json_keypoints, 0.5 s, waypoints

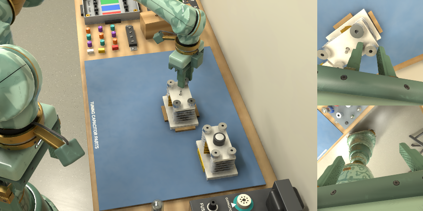R 385 -221 1308, -1 0 -100, 0 -100 0, 110. L 455 409 965, 0 0 -100, 31 95 0, 28. Base. Camera 663 -512 1864, -20 65 -73, 95 30 0
{"right": {"points": [385.7, -220.6, 1427.9, 385.1, -155.6, 1307.9, 385.2, -285.6, 1307.9]}, "left": {"points": [454.9, 409.4, 1084.7, 462.1, 432.4, 964.6, 447.1, 386.3, 964.7]}, "base": [0.0, 0.0, 0.000]}

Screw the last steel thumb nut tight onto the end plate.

{"right": {"points": [386.1, -220.0, 1427.3, 385.7, -155.0, 1307.3, 385.7, -285.0, 1307.3]}, "left": {"points": [454.9, 409.9, 1085.8, 436.0, 426.4, 966.0, 472.5, 394.4, 965.7]}, "base": [0.2, -0.3, -0.001]}
